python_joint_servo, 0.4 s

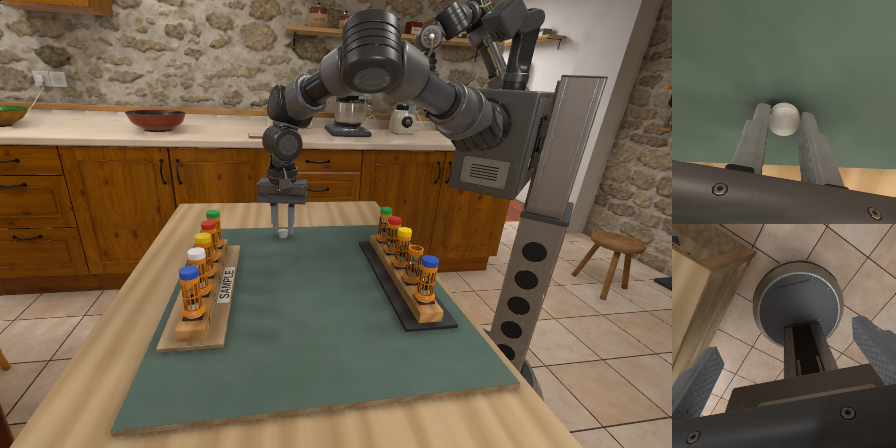R joints 149 3 -96 112 -57 52 -147, 317 15 1144, 0 0 -100, 0 -100 0, 110. L joints -27 116 5 104 -60 16 61, 391 588 880, 0 0 -100, 82 57 0, 24. Torso joints 647. Base. Camera -153 1160 1222, 52 -76 -38, -82 -58 5
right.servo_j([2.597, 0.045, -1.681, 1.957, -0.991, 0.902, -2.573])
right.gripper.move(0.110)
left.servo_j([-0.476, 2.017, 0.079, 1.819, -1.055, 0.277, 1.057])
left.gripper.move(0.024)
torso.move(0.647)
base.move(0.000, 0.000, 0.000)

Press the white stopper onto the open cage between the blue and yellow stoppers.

right.servo_j([2.597, 0.045, -1.680, 1.959, -0.991, 0.902, -2.572])
left.servo_j([-0.445, 2.017, 0.069, 1.827, -1.072, 0.285, 1.056])
left.gripper.move(0.000)
